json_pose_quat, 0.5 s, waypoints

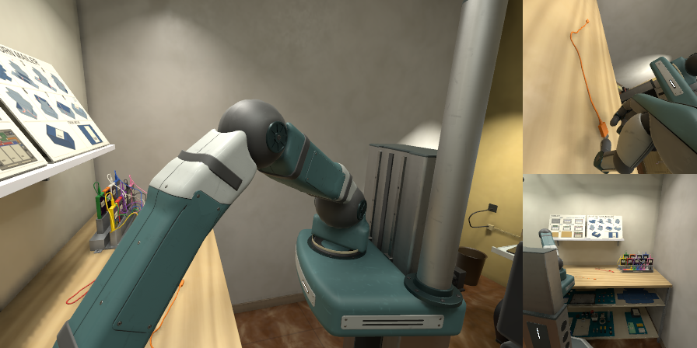R 364 293 23, -21 9 -97, -49 -87 2, 16, tips 17 25 106, 17 68 107, 6 44 74. Base. Camera 274 574 501, -4 -98 -20, -100 4 3
{"arm": {"position": [0.364, 0.293, 0.023], "rotation": [0.018, -0.961, 0.253, 0.114], "gripper": 0.016, "thumb": [0.017, 0.025, 0.106], "index": [0.017, 0.068, 0.107], "middle": [0.006, 0.044, 0.074]}, "base": [0.000, 0.000, 0.000]}

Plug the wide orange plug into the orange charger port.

{"arm": {"position": [0.367, 0.292, 0.023], "rotation": [0.022, -0.949, 0.308, 0.058], "index": [0.017, 0.069, 0.107]}}
